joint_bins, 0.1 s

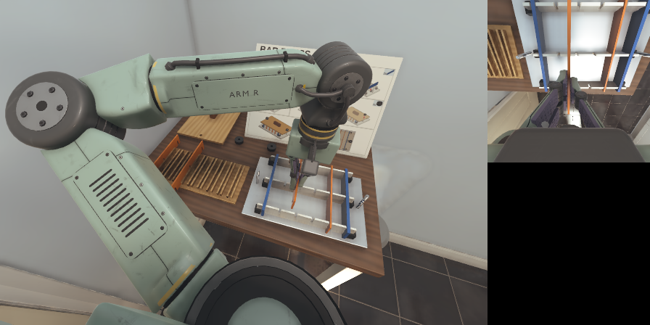R joints -66 110 65 133 -121 -93 -69, 526 -40 964, -1 1 -100, -6 -100 -1, 3. Torso joints 618. Base. Head 14 50. Camera 231 18 1344, 63 15 -76, 24 -97 0

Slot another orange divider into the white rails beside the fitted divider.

138 128 133 129 132 132 119 0 128 128 128 128 128 128
